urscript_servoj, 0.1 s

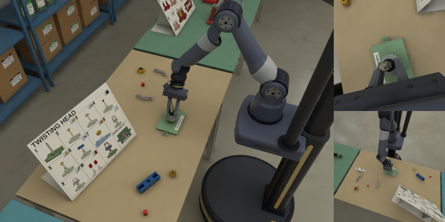R joints -2 46 97 42 44 60, 481 118 77, 1 47 -88, 100 -2 -1, 26. Torso joints 590. Base. Camera 152 1077 1152, 24 -64 -73, -94 -35 0
servoj([-0.0300, 0.8013, 1.6924, 0.7376, 0.7728, 1.0520])
rq_move(194)
set_torso([0.590])
set_base([0.000, 0.000, 0.0000])

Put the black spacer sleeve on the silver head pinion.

rq_move(101)
set_base([0.000, 0.000, 0.0002])
